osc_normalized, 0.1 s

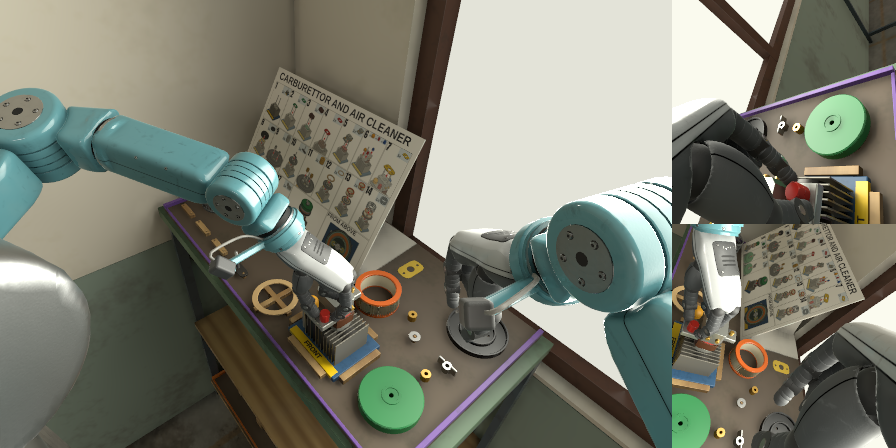R 479 -243 264, 0 0 -100, 75 66 0, 15, tips 15 26 124, 15 68 125, 6 43 74. L 494 -63 127, 4 0 -100, -35 94 -1, 7, tips 16 -32 124, 16 -63 125, 7 -45 63. Base. Camera 161 -267 620, 66 38 -64, 53 -85 4

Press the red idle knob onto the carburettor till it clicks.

[0.000, 0.000, 0.000, 0.000, 0.000, 0.000, 0.69, 0.000, 0.000, 0.000, 0.000, 0.000, 0.000, 0.000, 0.000, 0.000, 0.000, 0.000, 0.000, 0.000, 0.000, 0.000, 0.76, 0.006, -0.005, 0.000, 0.000, 0.012, 0.000, 0.000, 0.000, 0.021, 0.000, 0.000, 0.000]
